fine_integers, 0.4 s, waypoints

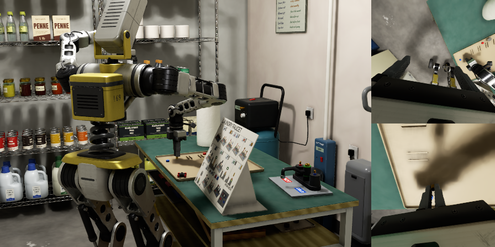R 436 -61 42, 0 0 -100, -57 -82 0, 9. L 511 264 410, 0 0 -100, 2 -100 0, 110. Base. Camera -1358 -988 581, 88 43 -19, 44 -90 -2
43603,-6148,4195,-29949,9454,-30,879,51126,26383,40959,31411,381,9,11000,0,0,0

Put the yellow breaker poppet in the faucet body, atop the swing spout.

41210,-19185,10245,-29941,9461,-3,2,51106,26394,40942,31412,381,10,11000,4,2,-2
